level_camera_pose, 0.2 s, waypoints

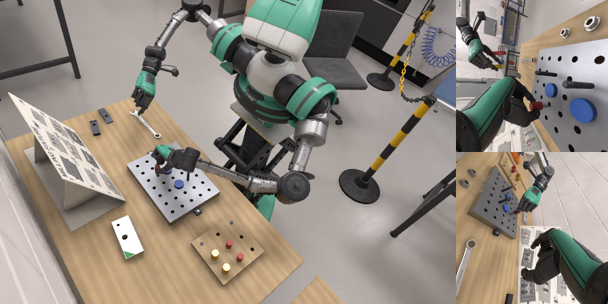R -230 811 892, -45 82 -35, 31 -22 -92, 32, tips 15 14 124, 15 79 125, 6 44 74, -10 40 67, -22 39 60. L -127 894 675, -54 84 -9, 20 3 -98, 7, tips 15 -30 124, 16 -60 126, 7 -45 62, -10 -42 56, -22 -42 51. Base. Camera 970, 11 75 65, 99 -14 0
R442703473455582465531478408032t500500500i500500500m500500500r500500500l500500500 L468723419446584491520503402007t500500500i500500500m500500500r500500500l500500500 B500500500

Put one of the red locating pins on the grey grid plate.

R443703473455582465531478408033m500501500r501500500 L468725419446584491520502402000t501488497i502512496r501501501l501501501 B500500501
